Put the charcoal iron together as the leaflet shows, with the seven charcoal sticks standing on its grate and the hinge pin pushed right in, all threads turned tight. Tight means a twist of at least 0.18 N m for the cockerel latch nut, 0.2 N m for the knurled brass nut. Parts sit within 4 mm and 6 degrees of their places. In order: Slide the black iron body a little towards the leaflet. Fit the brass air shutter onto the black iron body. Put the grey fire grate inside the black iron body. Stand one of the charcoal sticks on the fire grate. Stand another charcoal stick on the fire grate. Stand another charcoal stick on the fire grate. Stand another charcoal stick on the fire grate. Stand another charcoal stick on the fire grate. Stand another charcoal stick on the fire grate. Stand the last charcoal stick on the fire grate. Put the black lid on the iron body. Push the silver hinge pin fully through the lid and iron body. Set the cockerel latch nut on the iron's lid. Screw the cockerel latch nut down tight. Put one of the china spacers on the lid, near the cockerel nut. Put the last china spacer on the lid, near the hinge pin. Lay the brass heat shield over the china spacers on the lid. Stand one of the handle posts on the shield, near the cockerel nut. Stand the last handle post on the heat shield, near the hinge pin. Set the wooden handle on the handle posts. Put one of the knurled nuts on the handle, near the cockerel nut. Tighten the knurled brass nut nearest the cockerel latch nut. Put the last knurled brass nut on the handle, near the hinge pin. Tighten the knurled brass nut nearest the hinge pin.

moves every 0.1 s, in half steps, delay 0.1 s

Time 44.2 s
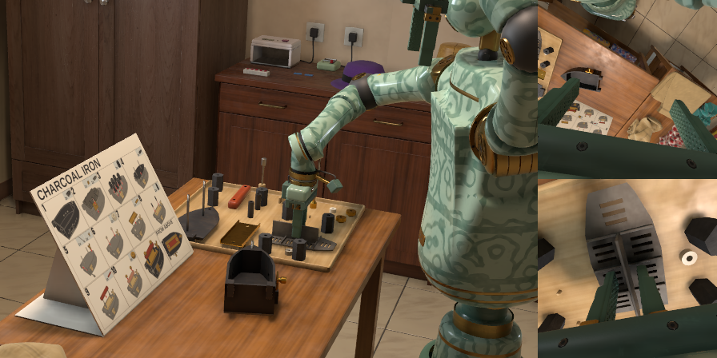C519 R529705744500600501469501405022e567629802 L565570625495600500499500400110e595549567

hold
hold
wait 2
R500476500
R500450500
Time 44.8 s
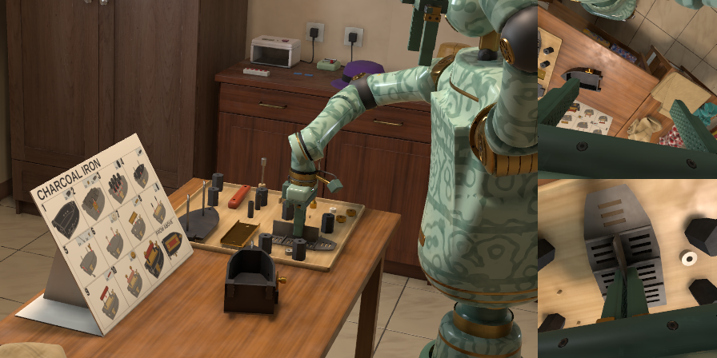C519 R529705744500600501469501405003e567629802 L565570625495600500499500400110e595549567

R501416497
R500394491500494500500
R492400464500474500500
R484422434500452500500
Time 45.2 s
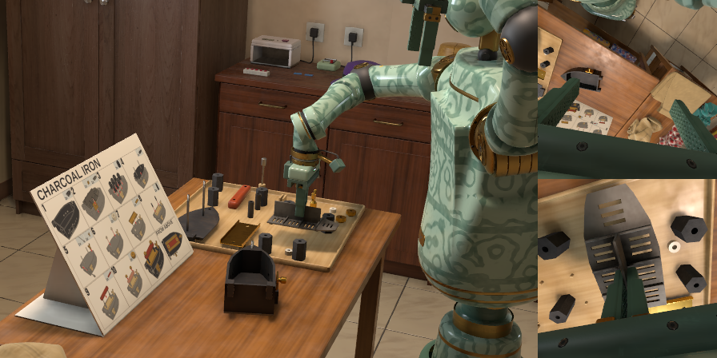C519 R529689743500600501470501405003e567621804 L565570625495600500499500400110e595549567

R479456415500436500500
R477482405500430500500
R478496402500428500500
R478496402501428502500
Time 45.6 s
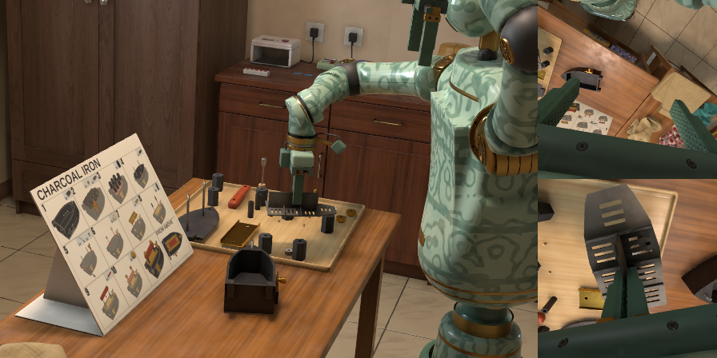C519 R525679727500600501513501401003e554619794 L565570625495600500499500400110e595549567

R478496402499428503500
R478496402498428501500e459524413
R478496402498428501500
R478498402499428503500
